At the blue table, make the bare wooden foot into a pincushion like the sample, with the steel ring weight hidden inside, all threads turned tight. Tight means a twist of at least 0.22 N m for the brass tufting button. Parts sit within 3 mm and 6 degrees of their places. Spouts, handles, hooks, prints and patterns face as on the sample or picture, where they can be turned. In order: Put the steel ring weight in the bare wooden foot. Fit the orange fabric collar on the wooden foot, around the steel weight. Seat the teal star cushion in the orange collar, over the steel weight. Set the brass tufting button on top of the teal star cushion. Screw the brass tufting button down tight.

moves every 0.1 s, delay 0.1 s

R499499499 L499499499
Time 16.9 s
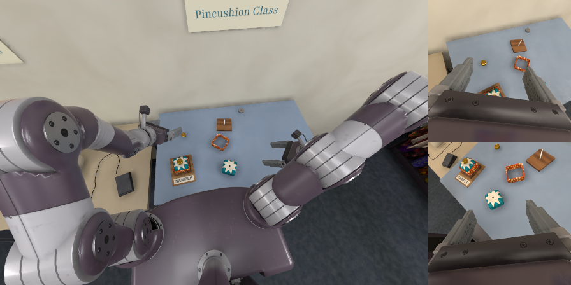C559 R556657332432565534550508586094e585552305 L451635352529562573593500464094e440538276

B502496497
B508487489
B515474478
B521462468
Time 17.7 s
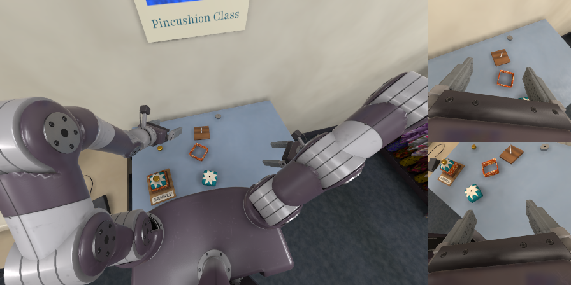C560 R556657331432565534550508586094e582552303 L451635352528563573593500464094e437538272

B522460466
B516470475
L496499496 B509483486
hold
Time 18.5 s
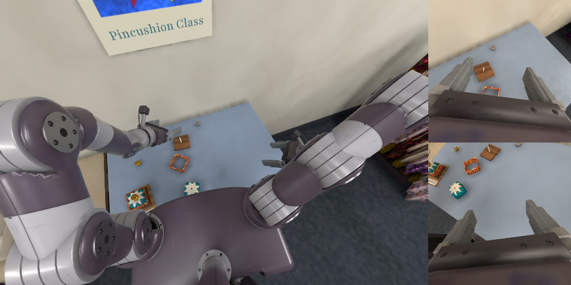C559 R557656332432565534550508586094e586552305 L451635352529562573593500464094e442538277

hold
hold
hold
hold
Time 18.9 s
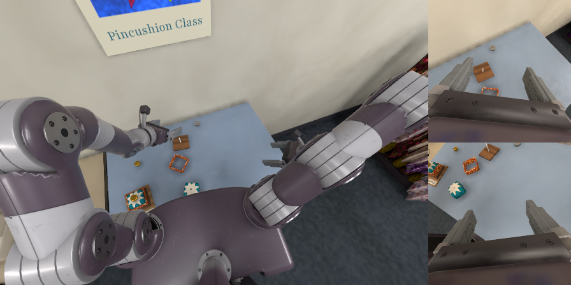C559 R556657332432565534550508586094e585552305 L451635352529562573593500464094e440538276

R489504508496499498468 L488505505497494499460
R479511519492499496500 L477510511494487499500
R469516528488498494500 L470514515492484499500
R463518532486498493500 L469515515492483498500
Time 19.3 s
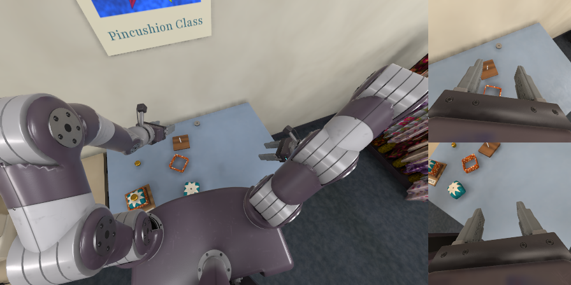C559 R549661339435572525549515586062e578552315 L443639356519567572597497478054e439539280

R461518535488499491500 L468515513492482498500
R461517535490501490500 L468515511492482498500
R462517534492502490500 L467516509492482498500
R463518534493503490500 L466518507492482497500
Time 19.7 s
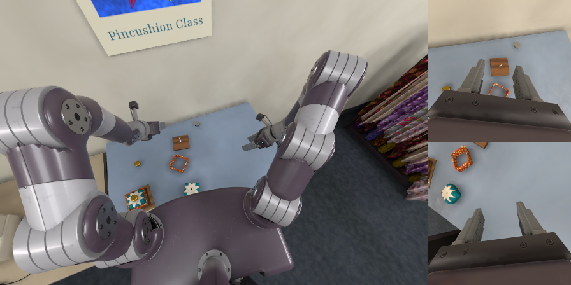C559 R531671355447584510552523582062e559555330 L428647362502576565599491507054e437543287

R463518535495503490500 L468519505492482497500
R463517537497504490500 L469519504492482497500
R463517537500505490500 L469520501492482497500
R462517537501505491500 L469521499492482496500
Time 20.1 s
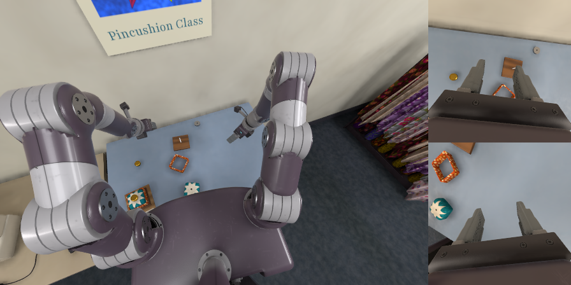C560 R518678369460591508559519578062e540561338 L417655363492583555595489531054e433548294

R462516537502506492500 L471522496492482496500
R463516538504506492500 L473523494492482496500
R463516539506507494500 L474524492492483496500
R462516539507507497500 L475525490493483495500
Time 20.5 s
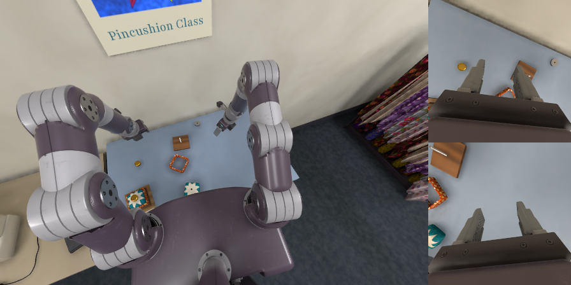C560 R502686385471595514567510574062e525571343 L406666361485590542583488555054e428555300

R461516539508507498500 L477525488493482495500
R461516540509507499500 L481526486493483495500
R461515540510507502500 L484527484493483494500
R461516539510507504500 L487528483493483494500
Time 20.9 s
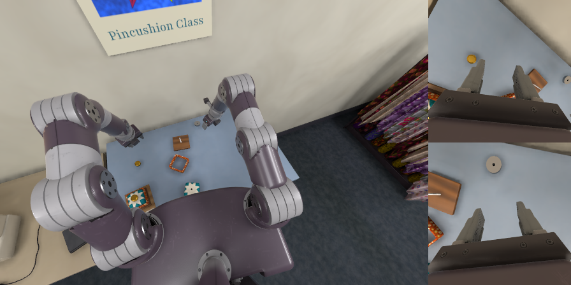C560 R485694402474593527574501567062e514585346 L397678355484595528564489576054e423564304

R462519538510506506500 L491528481493483494500
R464520536510506507500 L494529480493484494500
R471518529509505507500 L493530483493484493500
R479514521507503506500 L491531486494484493500
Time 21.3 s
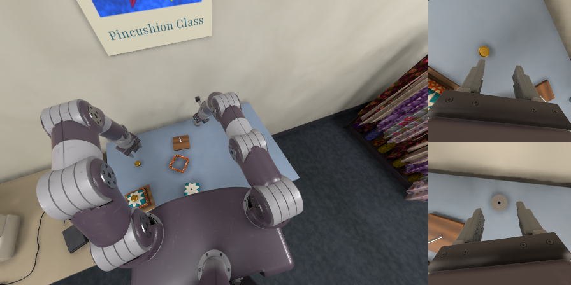C560 R471703416470586540580499560062e507604346 L394691347489598514543493590054e417573308

R489507512504502504500 L489529490494484493500
L488525493494484493500
L489522495494486493500
L490519497495488495500
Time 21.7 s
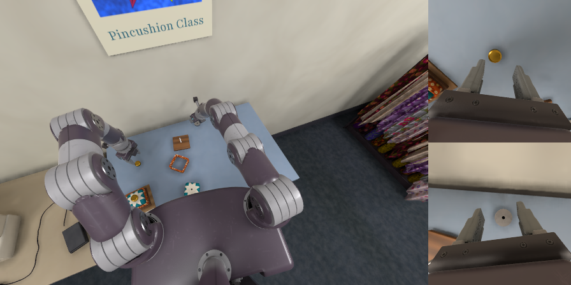C560 R468705419468584544581500559062e507610346 L388704344499600501518499598054e410585312

L494511498498493497500
L498503499
hold
hold
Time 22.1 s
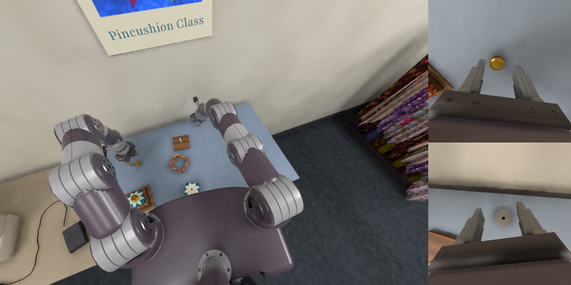C560 R468705419468584544581500559062e507610346 L387707344501600500514500599054e408589312

hold
hold
R502499498
R503498497 L501498499
hold
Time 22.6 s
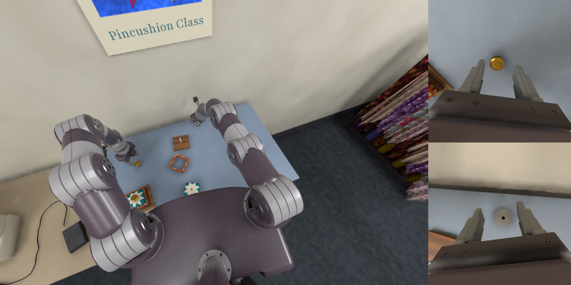C560 R468705419468584544581500559062e507610346 L387706344501600500514499599054e408589312

hold
hold
R503508497
R504516496
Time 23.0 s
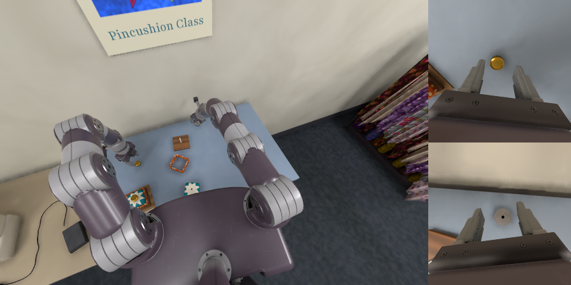C560 R468706419468584544581500559062e507611346 L387706344501600501514499599054e408589312

R504519496
R502516498
R502510498
hold
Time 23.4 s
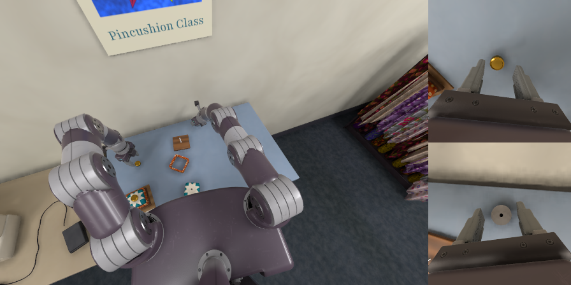C560 R469713418468584544581500559062e508618345 L387706344500600501514499599054e407589312

hold
R501499499
R501499499500500500460
R501499498500500500460
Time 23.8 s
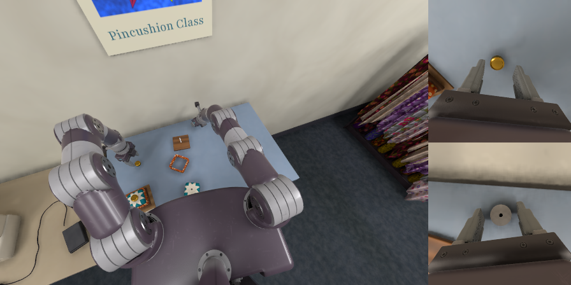C560 R469713418468584544581500559053e508618345 L387706344501600501514499599054e408589312

R501498498500500500460
R501498498500500500490
R502498499501500500490
R502498499501500500490
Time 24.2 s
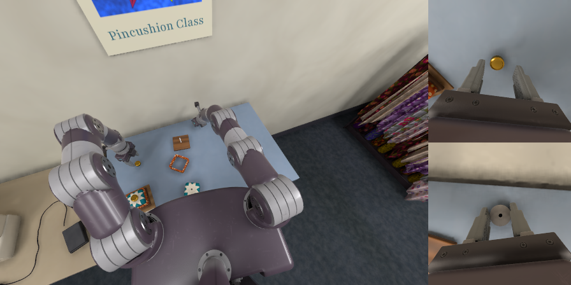C560 R469713418468584544581500559039e508618345 L387706344501600500514499599054e408589312

hold
hold
hold
hold
R500486496
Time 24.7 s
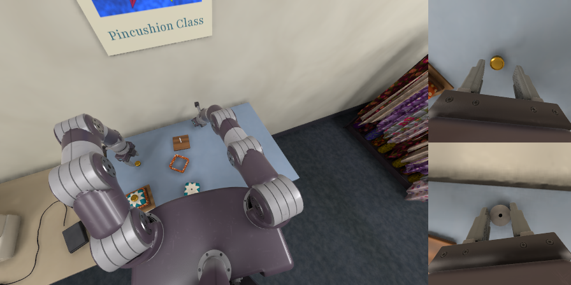C560 R469713418468584544581499559039e508618345 L387706344501600500514499599054e408589312

R498473492500499500500
R495463482500495500500
R491461471499490500500 L501498499
R488467461499488500500
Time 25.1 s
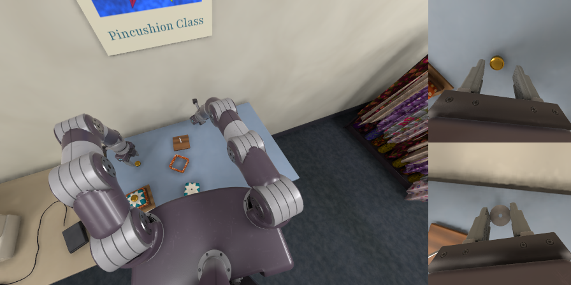C560 R466700412465584542576499564039e506600345 L387706344501600500514500599054e408589312

R485477454499487500500
R484488450500488500500
R483496448500489501500
R482500448499488501500
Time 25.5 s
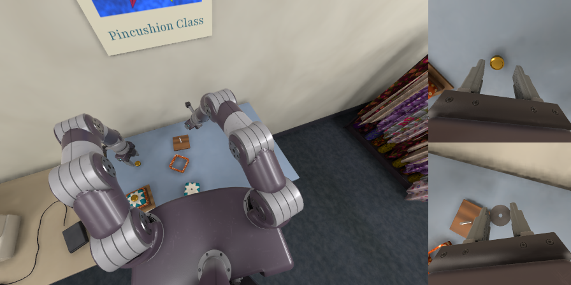C560 R459694393458584536564499576039e503590336 L387706344501600500514500599054e408589312

R483501451499488500500
R487501460499490500500
R491500471500493500500
R496500483
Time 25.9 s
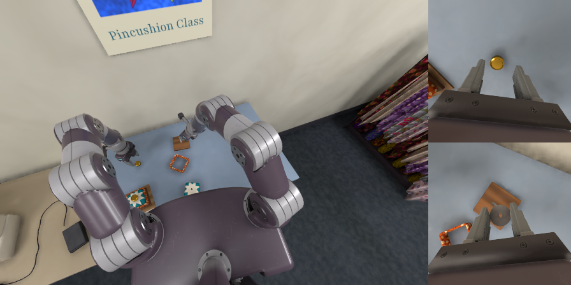C560 R453695376454584529553499585039e501588328 L387706344501600500514499599054e408589312

hold
hold
R501499499
R500499500
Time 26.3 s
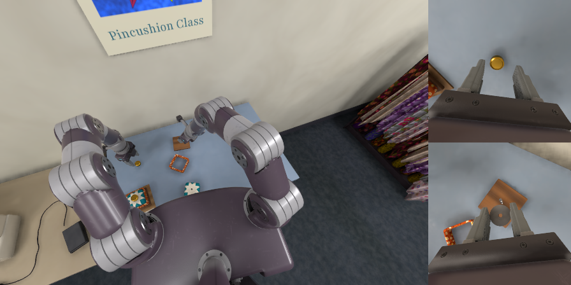C560 R452695375454584529552500585039e501588328 L387706344501600500514499599054e408589312

R494500504 L501499499
R488501508
R486502510
R488502510
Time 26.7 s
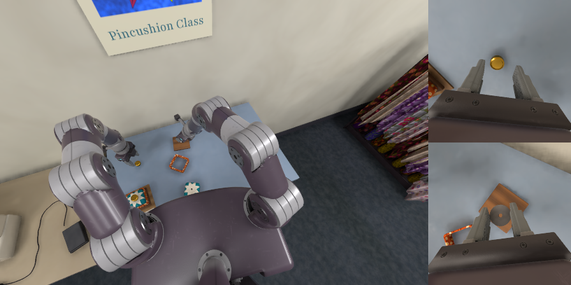C560 R448696378454584528552500585039e497590330 L387706344500600501514499599054e408589312

R494503506
R499506501
R501509499500500501500
R501513498
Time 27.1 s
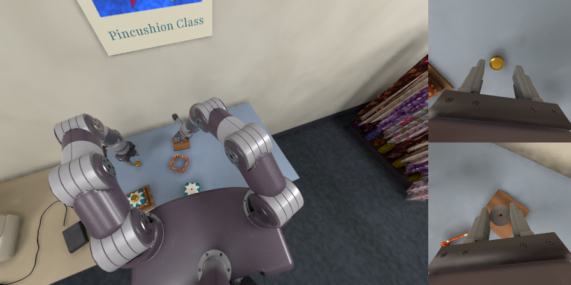C560 R446699380454584528552500585039e496593331 L387706344500600501514499599054e408589312

R502521499
R502525499
R502522499
R501514499
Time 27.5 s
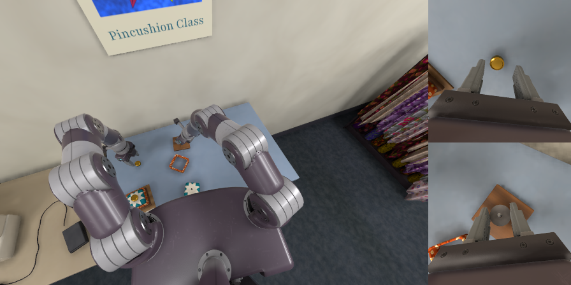C560 R446709380454584528552500585039e496603332 L387706344501600501514499599054e408589312

R501506499
R502501498
hold
hold
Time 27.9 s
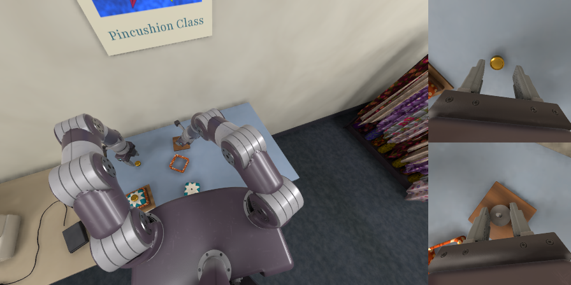C560 R446710380453584528552500585039e496605332 L387706344501600501514499599054e408589312

R501499499500500500519
hold
hold
hold
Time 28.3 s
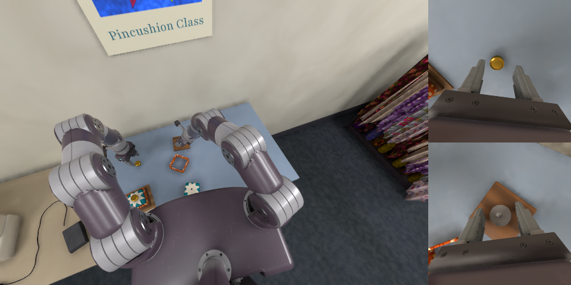C560 R446710380454584528552500585058e496605332 L387706344501600501514499599054e408589312

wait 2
R501486500
R501473499
R501462497
R501458492500499500500
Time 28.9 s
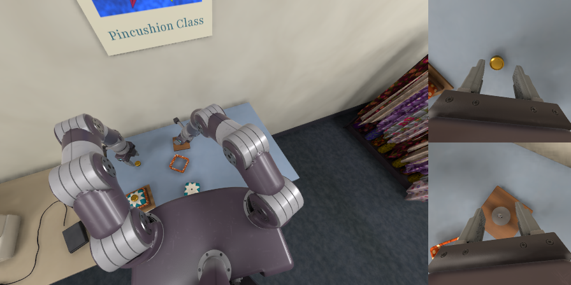C560 R446701380454584529552500585058e496596331 L387706344501600500514499599054e408589312

R501470476500497500500
R501488459499495499472
R500499450499494499500
R500502448499494499500
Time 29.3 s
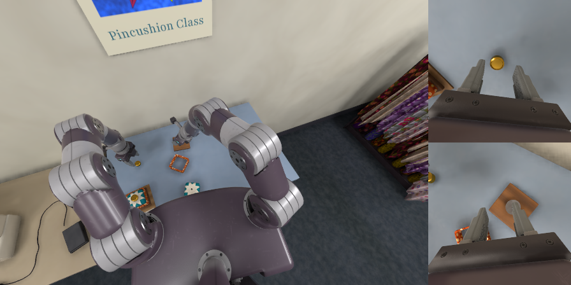C560 R446694363453584525546500589030e497586322 L387706344501600500514499599054e408589312

R501504448499494499500
R501506448499494500500
R501511450499494500500
R501515454499495499500
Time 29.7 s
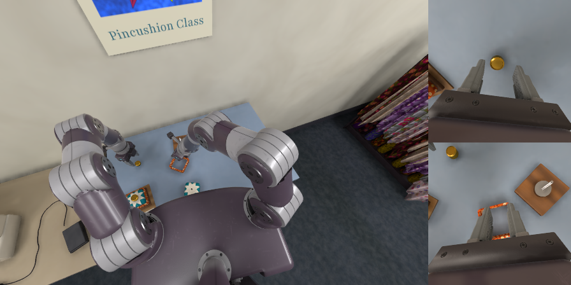C559 R446696345451585521540500592030e499587309 L387706344501600500514499599054e408589312

R501514464500496499500
R501511475500497500500
R501506486
R502501495499499501500
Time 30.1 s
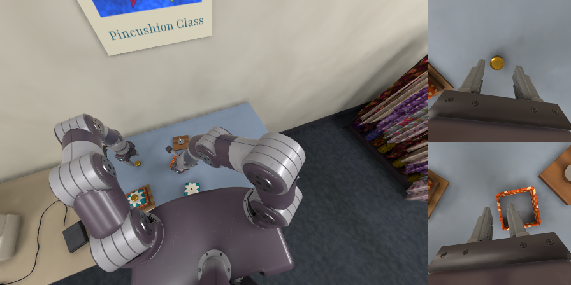C559 R446701334451585519536499593030e500591302 L387706345501600500514499599054e408589313

hold
hold
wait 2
R500499499
hold
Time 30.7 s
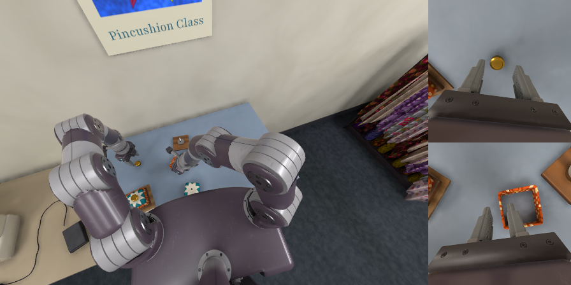C559 R446701333451585518536500593030e500591303 L387706344501600501514499599054e408589312

hold
R501499500
hold
hold
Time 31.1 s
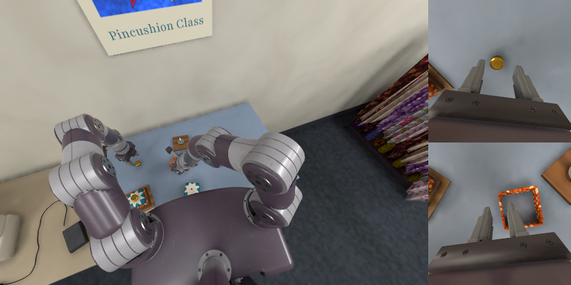C559 R446701334451585518536500593030e500591303 L387706344501600501514499599054e408589312

R502510499
R503520499500499500500e494516506
R503522499e492517507 Le500501501
R502518499
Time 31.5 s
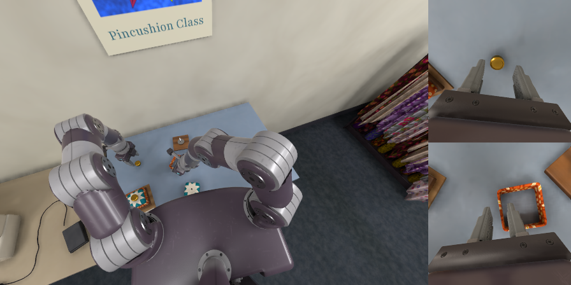C559 R446708334451585518535501594030e498596305 L387706344500600501514499599054e408588312

R501511499501500500500
hold
hold
hold
